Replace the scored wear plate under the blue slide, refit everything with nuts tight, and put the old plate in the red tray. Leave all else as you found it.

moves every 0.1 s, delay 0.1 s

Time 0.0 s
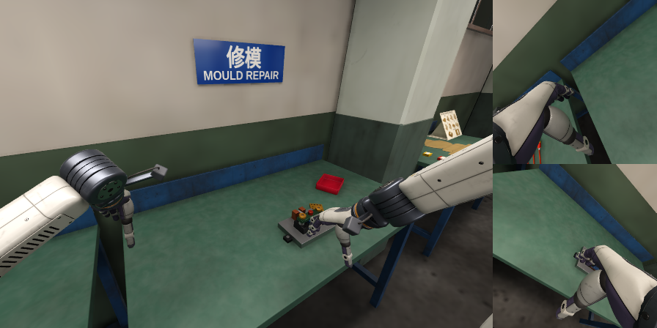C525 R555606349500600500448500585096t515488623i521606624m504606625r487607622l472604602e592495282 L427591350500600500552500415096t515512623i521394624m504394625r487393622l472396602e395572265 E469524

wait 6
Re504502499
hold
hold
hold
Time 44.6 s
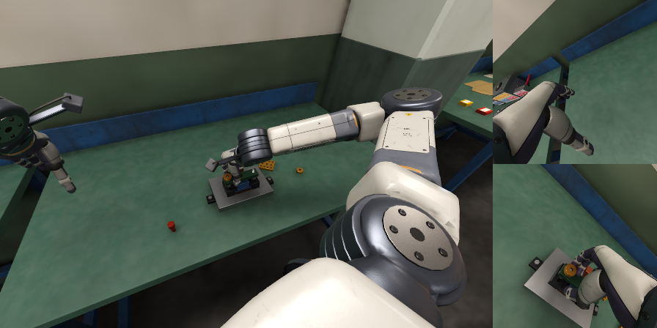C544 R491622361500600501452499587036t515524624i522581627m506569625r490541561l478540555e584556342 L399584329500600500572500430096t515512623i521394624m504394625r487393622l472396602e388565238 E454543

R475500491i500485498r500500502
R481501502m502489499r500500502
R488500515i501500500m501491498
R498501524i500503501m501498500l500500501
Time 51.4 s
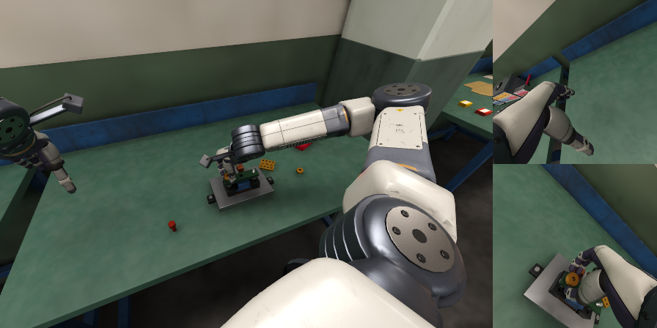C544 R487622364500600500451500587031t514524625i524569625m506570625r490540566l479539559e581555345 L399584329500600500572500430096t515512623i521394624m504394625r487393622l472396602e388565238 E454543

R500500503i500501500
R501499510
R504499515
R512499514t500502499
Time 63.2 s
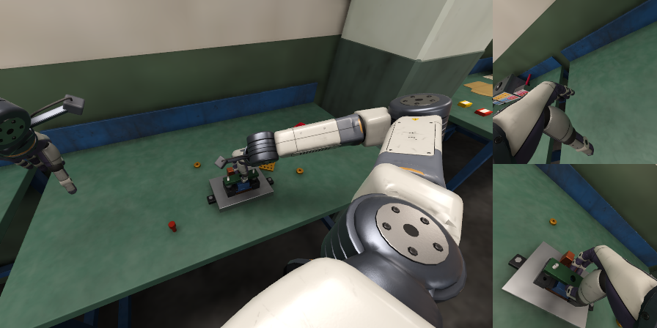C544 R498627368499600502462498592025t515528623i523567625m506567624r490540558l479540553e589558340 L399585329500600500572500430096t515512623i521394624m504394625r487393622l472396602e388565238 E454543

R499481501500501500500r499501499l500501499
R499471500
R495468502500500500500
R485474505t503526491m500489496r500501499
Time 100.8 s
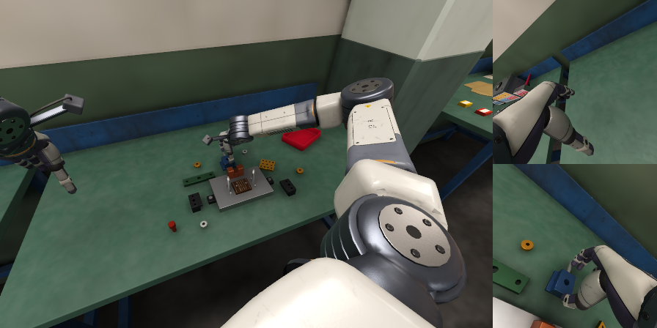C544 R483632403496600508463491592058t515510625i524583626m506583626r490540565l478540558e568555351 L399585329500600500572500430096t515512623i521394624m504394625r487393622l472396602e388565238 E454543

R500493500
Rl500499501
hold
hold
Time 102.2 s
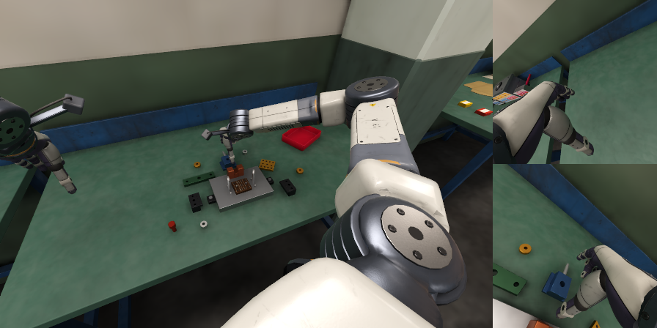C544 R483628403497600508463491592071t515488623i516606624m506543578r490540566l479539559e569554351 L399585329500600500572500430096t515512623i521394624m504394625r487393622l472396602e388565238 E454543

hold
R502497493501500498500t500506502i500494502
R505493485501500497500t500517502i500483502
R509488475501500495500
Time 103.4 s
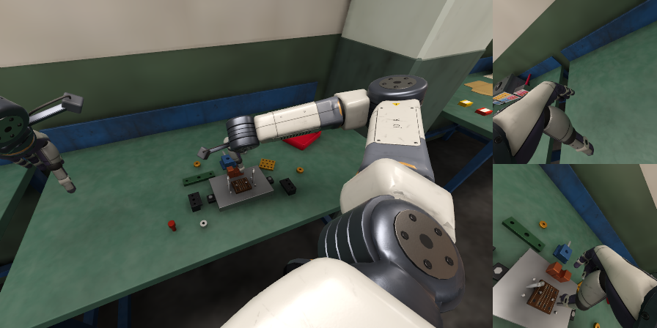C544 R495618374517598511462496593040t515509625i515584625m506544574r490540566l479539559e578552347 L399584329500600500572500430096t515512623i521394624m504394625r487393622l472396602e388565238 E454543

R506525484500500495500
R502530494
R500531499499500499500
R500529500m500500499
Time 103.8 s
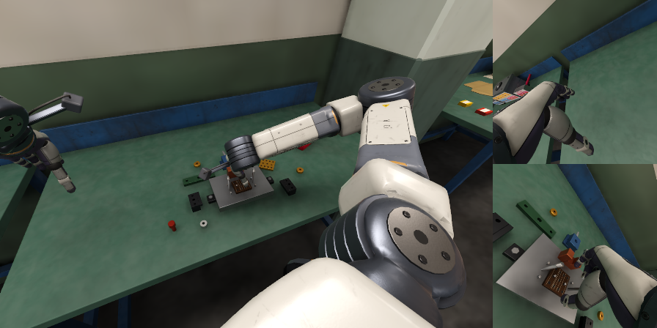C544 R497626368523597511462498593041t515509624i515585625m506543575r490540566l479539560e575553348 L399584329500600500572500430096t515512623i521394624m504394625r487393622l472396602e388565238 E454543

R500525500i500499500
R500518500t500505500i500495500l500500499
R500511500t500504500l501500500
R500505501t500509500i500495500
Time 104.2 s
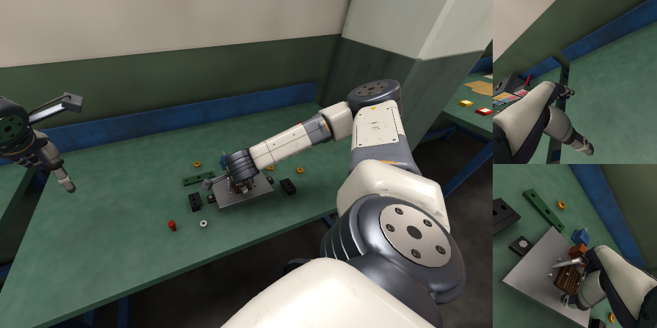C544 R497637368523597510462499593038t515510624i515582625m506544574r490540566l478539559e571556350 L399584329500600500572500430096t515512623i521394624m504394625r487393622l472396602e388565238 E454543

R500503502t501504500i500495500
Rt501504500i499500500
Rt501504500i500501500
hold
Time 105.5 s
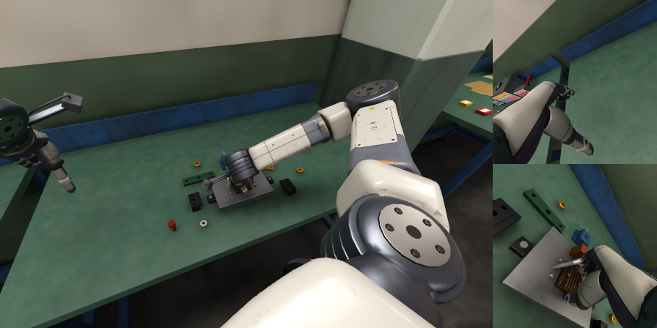C544 R497637368523597510462499593032t513514624i515578625m506544572r491540563l479539557e571556350 L399584329500600500572500430096t515512623i521394624m504394625r487393622l472396602e388565239 E454543

Rm500500497
Rm500500497r500500497
Rm500500497r499500497l500500498
hold
R500498501m500500497r500501497l500500498
R500491501
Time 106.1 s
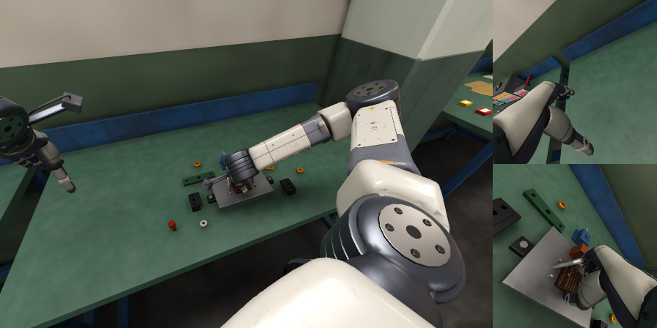C544 R497637368523597510462499593032t514514624i515578625m506544566r490540559l479540553e571556350 L399584329500600500572500430096t515512623i521394624m504394625r487393622l472396602e388565239 E454543

R500480501
R500470500t500518498m500501498r499501499l500501499
R501464500501501500500
R502463501
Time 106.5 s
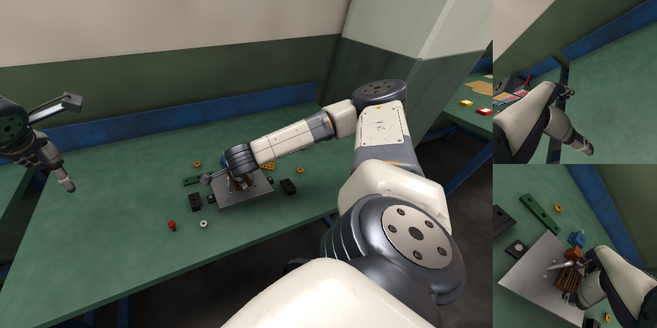C544 R497631368523597510462499593032t515514624i516578625m506544564r490541557l479540552e574555349 L399584329500600500572500430096t515512623i521394624m504394625r487393622l472396602e388564238 E454543

R507464509500503500500r500502499l500501499
R517466521500506500500
R526472531500508500500e523498486
R533480537500508500500
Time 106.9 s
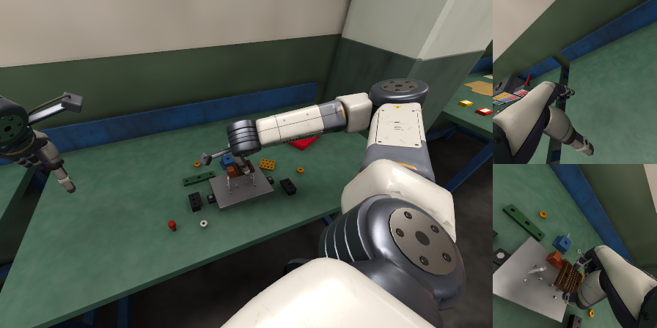C544 R501616372524597510467499594032t515515625i516578625m506545563r490543556l478542551e580553345 L399584329500600500572500430096t515512623i521394624m504394625r487393622l472396602e388565238 E454543

R535487540500508500500
R536492541500508499500
R535494542500508499500
R536496542500509500500
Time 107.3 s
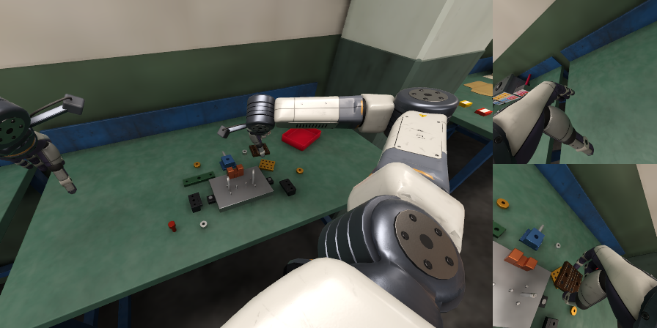C544 R515611388525597506478499598032t514515625i516578625m506545563r490543556l478542551e589555339 L399585329500600500572500430096t515512623i521394624m504394625r487393622l472396602e388565238 E454543

R536499541501509500500
R536501541501508500500
R537502542501508500500
R536504542501508500500
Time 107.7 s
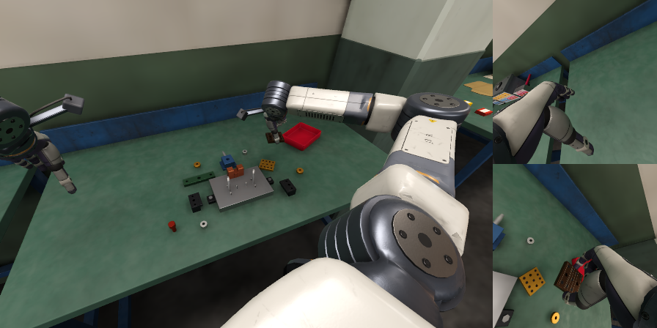C544 R530610405526597503490500600032t514515625i516578625m506545563r490543556l478542551e592557337 L399584329500600500572500430096t515512623i521394624m504394625r487393622l472396602e388565238 E454543

R536506542501508500500
R535508541501508500500
R536510541500508500500
R534512540500508500500e484495511
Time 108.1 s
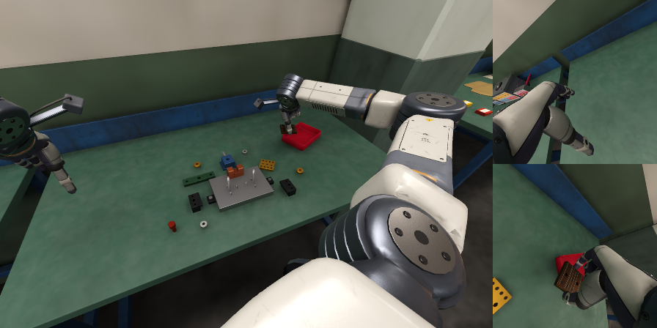C544 R545613423525597500502499600032t514515625i516578625m506545563r490543556l478542551e591556338 L399584329500600500572500430096t515512623i521394624m504394625r487393622l472396602e388565238 E454543

R534516540501509499500e479494515 Le500499501
R532520538501508499500e474496517
R528524534501508500500e471501518
R522529527501507500500e470505517
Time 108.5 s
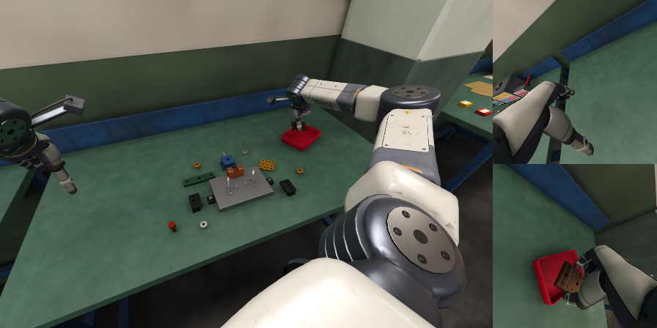C544 R560620439526597496514500599032t514515625i516578625m506545563r490543556l478542551e582555344 L399585329500600500572500430096t515512623i521394624m504394625r487393622l472396602e388565238 E454543

R514528518501505499500
R506522508501503499500
R500513502
R499505499
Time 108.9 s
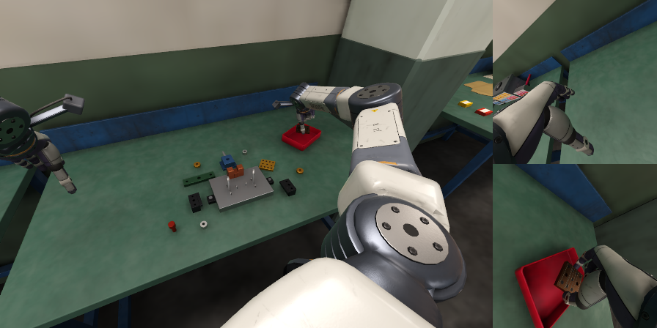C544 R567631447526597495522499598032t514515625i516578625m506545563r490543556l478542551e572557349 L399585329500600500572500430096t515512623i521394624m504394625r487393622l472396602e388565238 E454543

hold
hold
hold
R500508500
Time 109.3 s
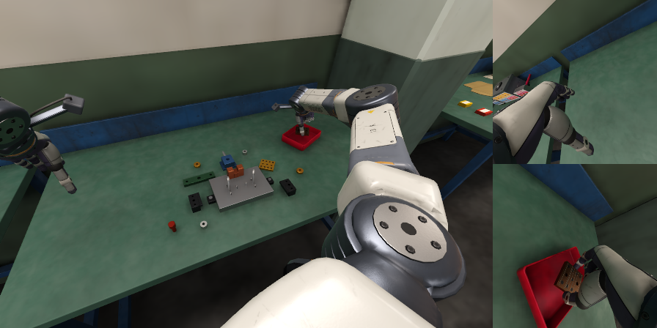C544 R567633447526597495522499598032t514515625i516578625m506545563r490543556l478542551e571558350 L399585329500600500572500430096t515512623i521394624m504394625r487393622l472396602e388565238 E454543

R500517500500501500500
R500522500
R499520500
R500515500
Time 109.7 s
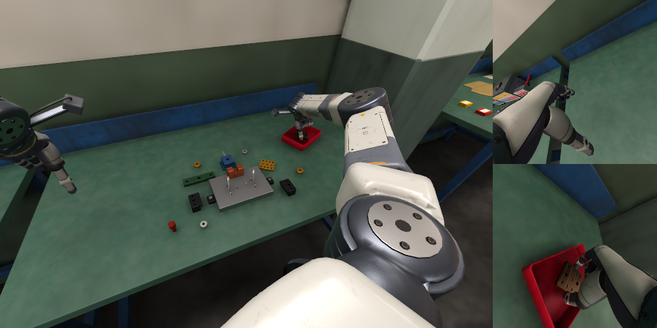C544 R567640447526597495523499597032t514515625i516578625m506545563r490543556l478542551e569560351 L399585329500600500572500430096t515512623i521394624m504394625r487393622l472396602e388565238 E454543

R500509500
hold
R500501499
R500501500
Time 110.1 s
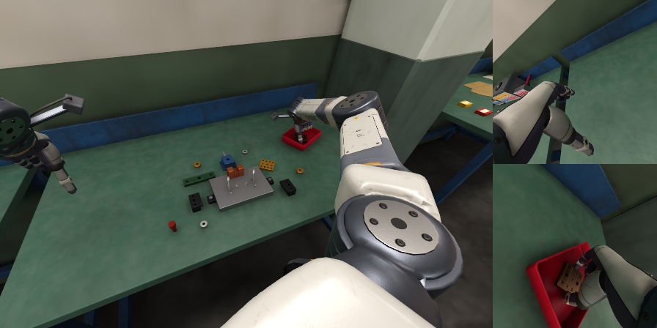C544 R567643447526597495523499597032t514515625i516578625m506545563r490543556l478542551e567563352 L399585329500600500572500430096t515512623i521394624m504394625r487393622l472396602e388565238 E454543

hold
hold
R500499500
hold
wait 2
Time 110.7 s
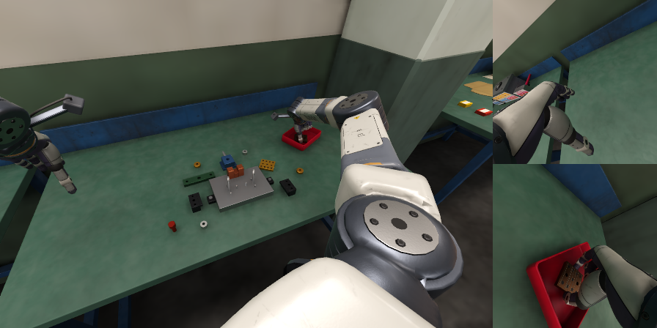C544 R567643447526597495523499597032t513515624i516578625m506545563r490543556l478542551e567563351 L399585329500600500572500430096t515512623i521394624m504394625r487393622l472396602e388565238 E454543

R500500500t501511499i500490499
Rt500502500i500498500
Rt500498500i500502500
Rt500496500i500504500
Rt500495500i500504500
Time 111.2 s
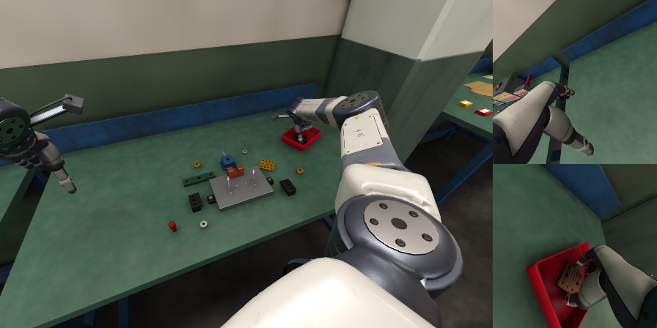C544 R567643447526597495523499597035t513513625i515580625m506545563r490543556l478542551e567563352 L399585329500600500572500430096t515512623i521394624m504394625r487393622l472396602e388565238 E454543

hold
hold
Rt501499500m500499504r500499502l500499501
R500498500
R500491500
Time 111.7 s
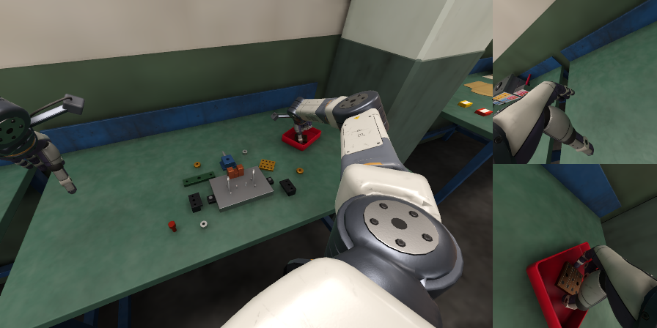C544 R567643447526597495523499597040t514509625i515583625m506544565r490543557l478541551e567563352 L399585329500600500572500430096t515512623i521394624m504394625r487393622l472396602e388565238 E454543

R501482500t501498500i500503500m500500504r500500503l500500503
R501471500m500500505r500499504l501499503
R497465497m500500506l501499506
R491466491
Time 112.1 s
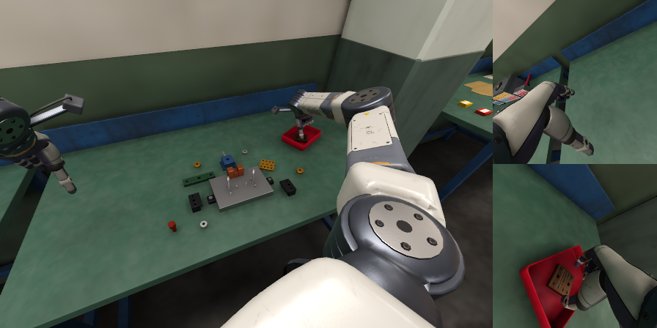C544 R567636447526597495523499597042t514508625i515586625m506544569r490542560l478540554e570560350 L399585329500600500572500430096t515512623i521394624m504394625r487393622l472396602e388565238 E454543

R483473482m500500503r500500502l500499504
R474481473500501500500r500500502l500500502
R468487466
R464493463499501500500r500500502
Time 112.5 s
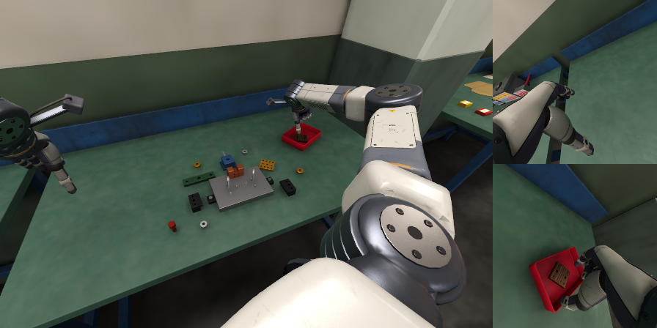C544 R558624439526597496524498597043t515507625i515586625m506543574r490541563l478539559e578556346 L399585329500600500572500430096t515512623i521394624m504394625r487393622l472396602e388565238 E454543

R464498463499502500500
R464502463r500500502e503498497
R464505463r500499501e499498499
R464508462499501500500r500499501e494498503
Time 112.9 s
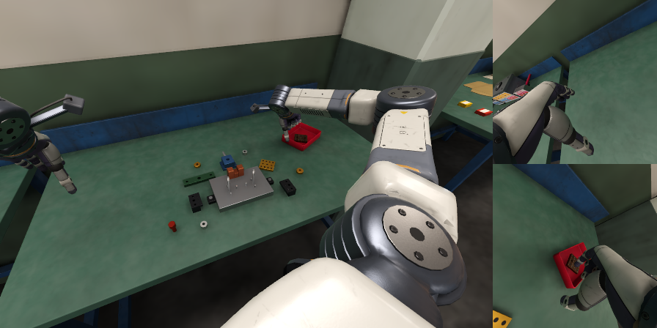C544 R546623425525597495525498597043t515507625i515586625m506543574r490541565l478539559e583556344 L399585329500600500572500430096t515512623i521394624m504394625r487393622l472396602e388565238 E454543

R464511463e491498505
R465515464499502501500
R469519468
R475524474499501500500
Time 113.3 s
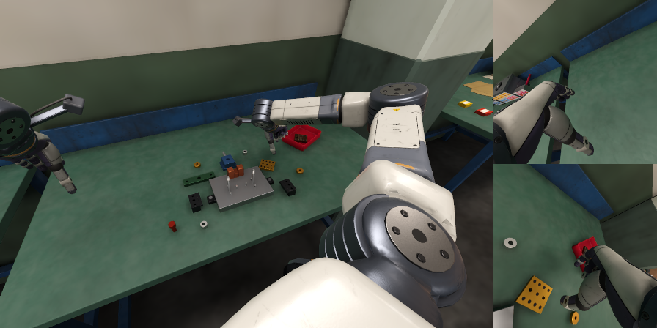C544 R529628408525597494527499596043t515507625i515586625m506543574r490540566l478539559e580555346 L399585329500600500572500430096t515512623i521394624m504394625r487393622l472396602e388565238 E454543

R483525482
R491521490
R497514496
R500506500
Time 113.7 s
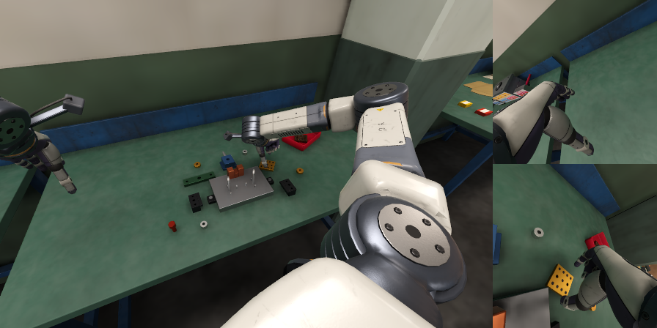C544 R523637401525597494528499596043t515507625i515586625m506543574r490540566l478539559e574556349 L399585329500600500572500430096t515512623i521394624m504394625r487393622l472396602e388565238 E454543

hold
R500500500
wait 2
R500504500
R501509500500501500500
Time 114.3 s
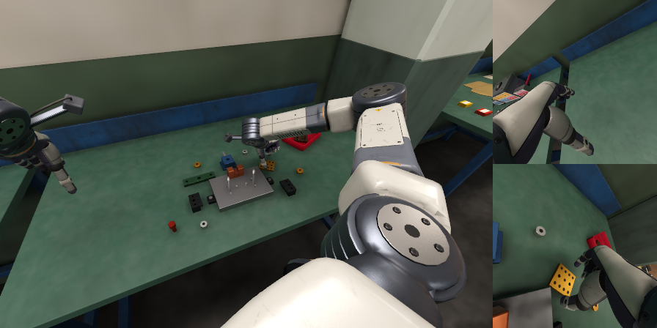C544 R523638401525597494528499596043t515507625i515586625m506543574r490540566l478539559e574556349 L399585329500600500572500430096t515512623i521394624m504394625r487393622l472396602e388565238 E454543

R501513501
R500514501t500502500i500496500
R500512500t500504500
R501508500
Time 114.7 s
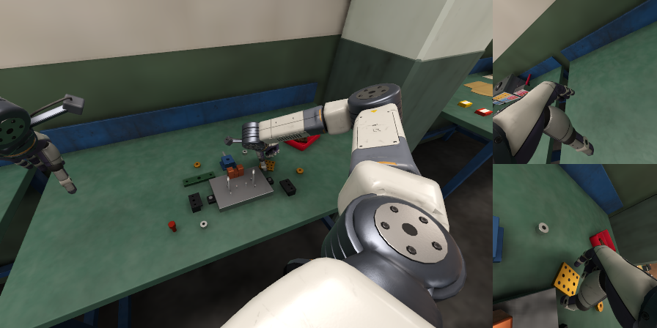C544 R523642402525597493528499596043t515507625i515586625m506543574r490540566l478539559e572558350 L399585329500600500572500430096t515512623i521394624m504394625r487393622l472396602e388565238 E454543

R501505500t500499500
Rt501505500i500494500m500500499
Rt501511499i500488499m500500497r500500497l501500498
Rt501516499i501483498
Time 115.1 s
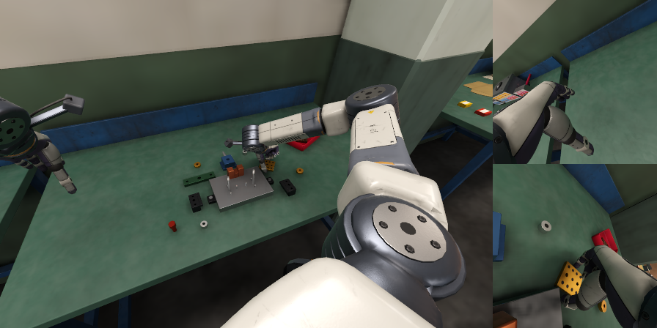C544 R523644402525597493529499596039t514509624i515582625m506543574r490540566l478539559e571558350 L399585329500600500572500430096t515512623i521394624m504394625r487393622l472396602e388565239 E454543

Rt502516499m500500497r500500497l501500497
Rt502517498i502484498m500500497r500500497
Rm500500497r500500497l500500498
Rt502517498m500500497r500500497l500500498
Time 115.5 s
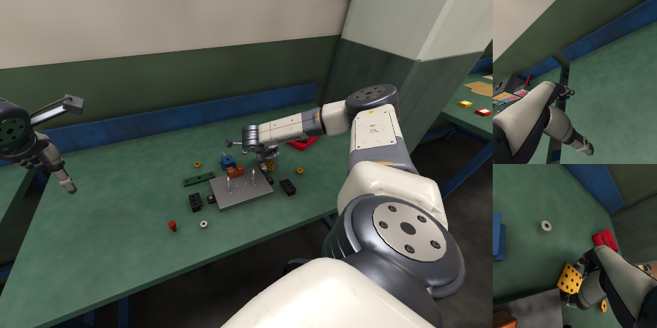C544 R523644402525597493529500596033t514513624i515577625m506544571r490540563l479539557e571558350 L399585329500600500572500430096t515512623i521394624m504394625r487393622l472396602e388565238 E454543

Rt502517498m500500497r500500497l500500498
hold
Rm500500497r500501497l500501498
R501500500
R501494500
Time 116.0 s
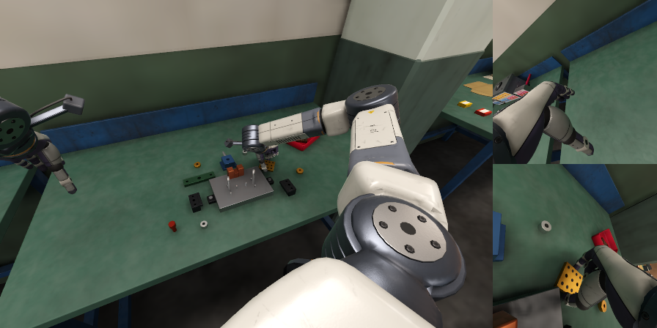C544 R523644402525597493529499596032t514513624i515577625m506544565r491540558l479540553e571558350 L399585329500600500572500430096t515512623i521394624m504394625r487393622l472396602e388565238 E454543

R500484500500498500500m500501498r499501499l500501499e506494498
R497470497501495500500e513492495
R493462491501492500500e515492492
R486459482500488500500i501484497r500502499l500501499e517493490
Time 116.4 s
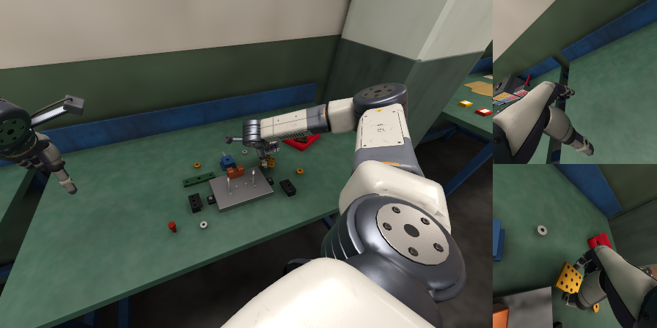C544 R523637400525597495524499597033t515513624i515577626m506545563r490541557l478541552e574557348 L399585329500600500572500430096t515512623i521394624m504394625r487393622l472396602e388565238 E454543

R480460474500484500500e516494491
R475465468500483500500e511496494
R473471464500483500500e504496497
R471478461499483500500
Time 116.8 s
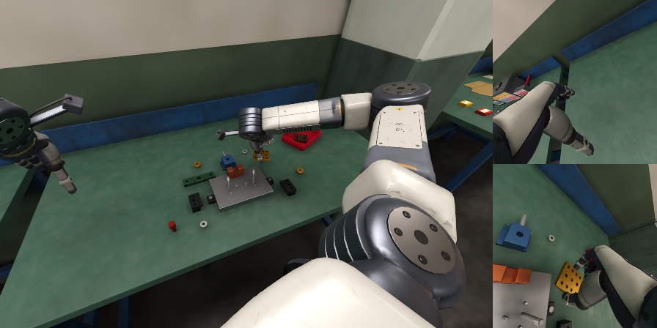C544 R514621390525597501502498600033t515513624i515577625m506545563r490543556l478542551e580554345 L399585329500600500572500430096t515512623i521394624m504394625r487393622l472396602e388565238 E454543

R470485460499483500500
R469494460500483500500
R472506464500484500500
R480520473499485500500
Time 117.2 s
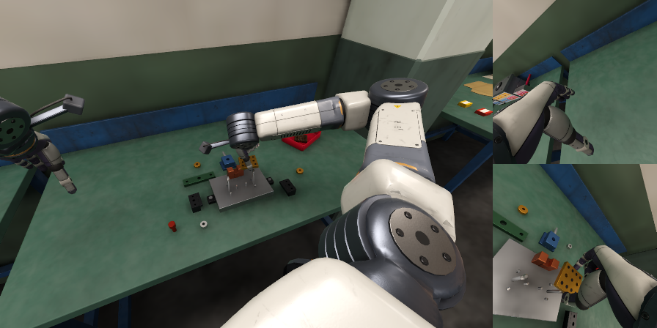C544 R502616374525597507478498597033t515513624i515577625m506545563r490543556l478542551e578553346 L399585329500600500572500430096t515512623i521394624m504394625r487393622l472396602e388565238 E454543

R488528483499488500500e492502504
R495531492500493500500
R498527498500496500500
R500521500
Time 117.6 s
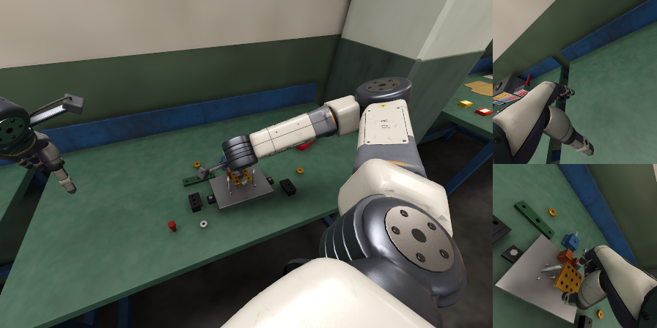C544 R497626368524597511464499593033t515513624i515577625m506545563r490543556l478542551e574554349 L399584329500600500572500430096t515512623i521394624m504394625r487393622l472396602e388565238 E454543

R500513500
R500506500t500517498
hold
hold
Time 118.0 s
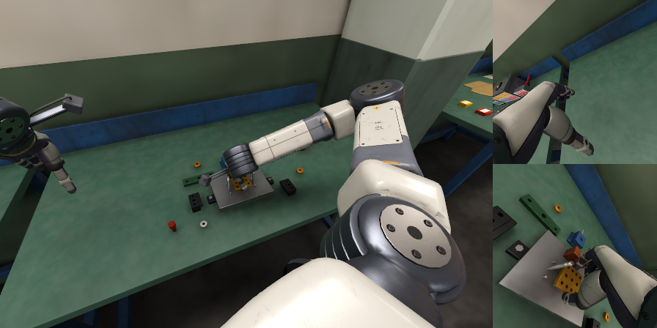C544 R497633368524597511463499593033t515513625i515577625m506545563r490543556l478542551e572555349 L399584329500600500572500430096t515512623i521394624m504394625r487393622l472396602e388565238 E454543

hold
R500499500
R500500501500498500500
R500502501
R500503500
R500504500
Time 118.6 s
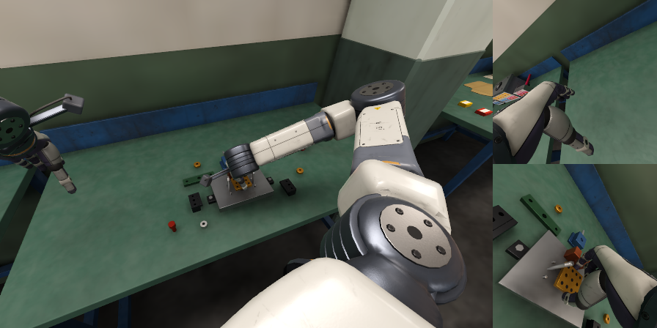C544 R497633368524597511461499592033t515513625i515577625m506545563r490543556l478542551e573555349 L399584329500600500572500430096t515512623i521394624m504394625r487393622l472396602e388565238 E454543

R500504500
R500504500
R500504499
R500504499t499517497
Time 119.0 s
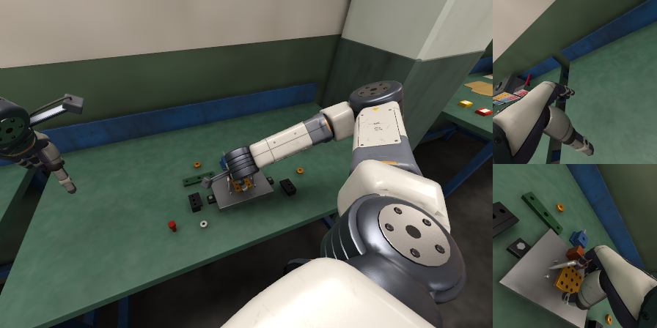C544 R497635368524597511461499592033t515513625i515577625m506545563r490543556l478542551e572556349 L399584329500600500572500430096t515512623i521394624m504394625r487393622l472396602e388565238 E454543

R500504500
R500504500
R500504500
hold
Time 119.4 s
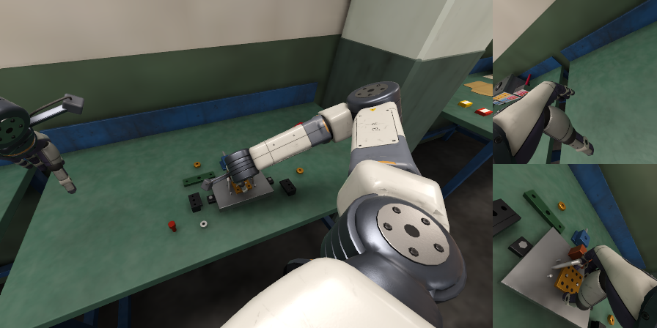C544 R497637368524597511461499592033t513513624i515577625m506545563r490543556l478542551e572557350 L399584329500600500572500430096t515512623i521394624m504394625r487393622l472396602e388565238 E454543

hold
R500501500t501514499i502486498
Rt500506500i501494500
Rt500499500i500501500
Rt500497500i500503500
Rt500495500i500505500
Rt501496500i500506500m500499504r500498504l501498502
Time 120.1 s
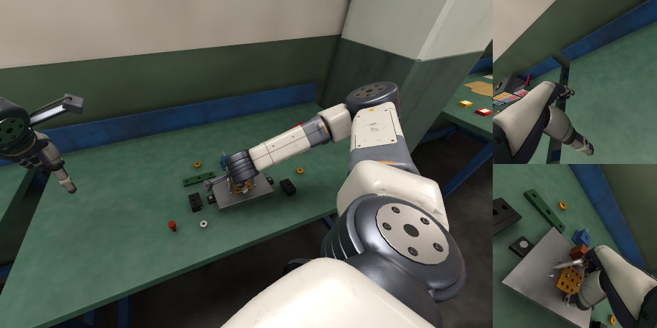C544 R497638368523597511461499592035t513511624i515578626m506545563r490543556l478542551e571557350 L399584329500600500572500430096t515512623i521394624m504394625r487393622l472396602e388565238 E454543

Rt502497500i500507500m500498507r500499503l500499503
Rt502498500m500498508r500498507l501498506
R500500501t502499500i500505500m500500506l500499503
R500491500t502499500m500501504r500500504
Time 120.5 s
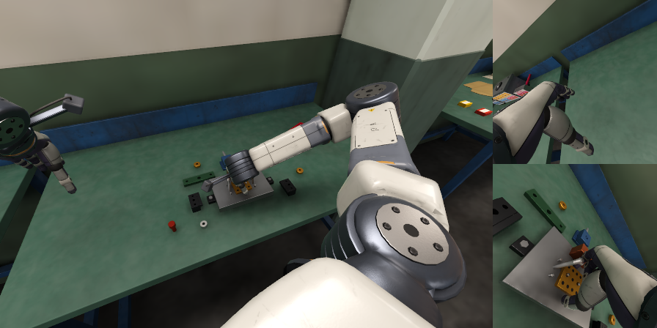C544 R497638368524597511461499592040t514508624i515583626m506543569r490542560l478541554e571557350 L399584329500600500572500430096t515512623i521394624m504394625r487393622l472396602e388565238 E454543

R500480500t502499500i500504499m500501503r500500502l501499503
R500472500t501502500r500500502l501499503
R500471500t500502500e508491496
R500478500i500499500r500500502l500500502
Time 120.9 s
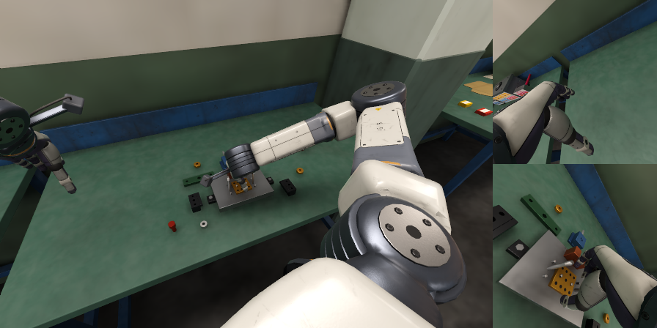C544 R497631368523597511461499592042t516508624i515586625m506543574r490541564l479539558e574556349 L399584329500600500572500430096t515512623i521394624m504394625r487393622l472396602e388565238 E454543

R499487500t499501500i500497500r500499501
R500495500
hold
R500500500
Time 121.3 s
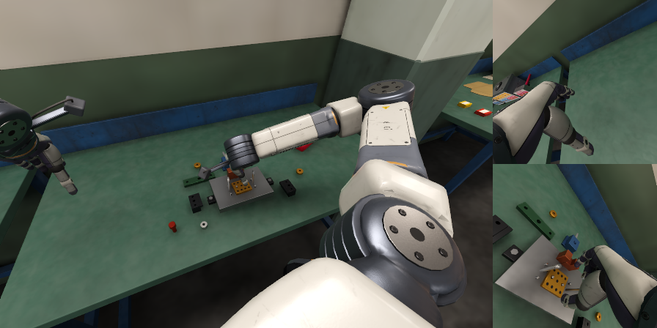C544 R497625368524597511461499592040t515509624i515584625m506544574r490540566l479539560e575554348 L399585329500600500572500430096t515512623i521394624m504394625r487393622l472396602e388565238 E454543

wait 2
Ri500500501
Rt500496500i502505501m500500508
Rt500489501i504512501m499507528
Rt500482500i506515500m499533546
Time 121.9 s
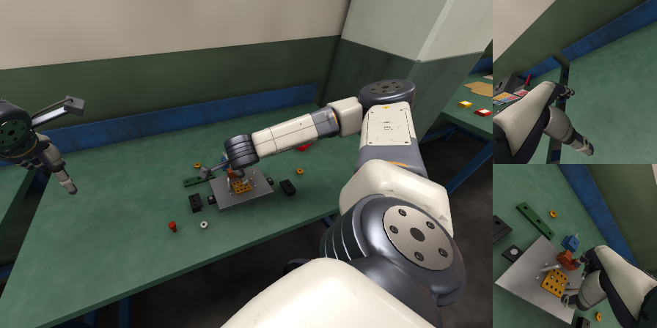C544 R497625368524597511461499592042t515508624i516587626m506543578r490540566l479539560e575554348 L399585329500600500572500430096t515512623i521394624m504394625r487393622l472396602e388565238 E454543

Rt500482498i506514499m500557541
Ri502511498m501548524
Ri503506499m501532505
Ri502503499m501515500
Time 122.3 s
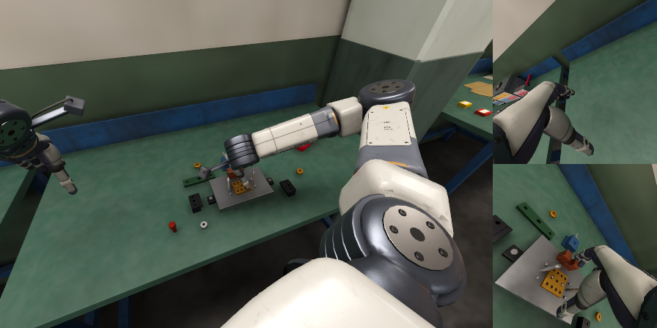C544 R497625368524597511461499592096t515489623i521605625m506595626r490540566l479539560e575554348 L399585329500600500572500430096t515512623i521394624m504394625r487393622l472396602e388565238 E454543

hold
hold
hold
R499492502500500502500t500514502i500488501m500491500
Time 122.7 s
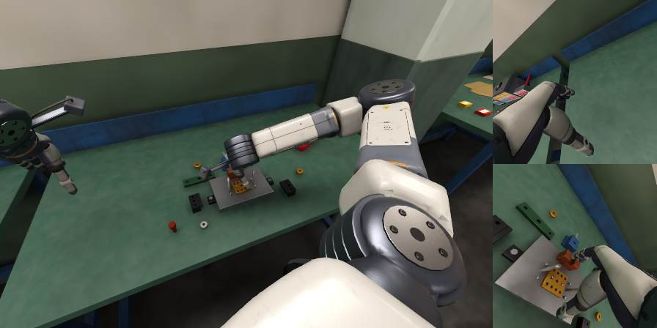C544 R497625368524597511461499592096t515488623i524606624m507606625r490540566l479539560e575554348 L399585329500600500572500430096t515512623i521394624m504394625r487393622l472396602e388565238 E454543

R498484506500500503500t500518502i500484501m500488500
R495480516499500505500t500516501i500486501m500488500
R491481527499500506500t500511500i500489500m500488500
R487487535499500506500t500504500i500495500m500489500
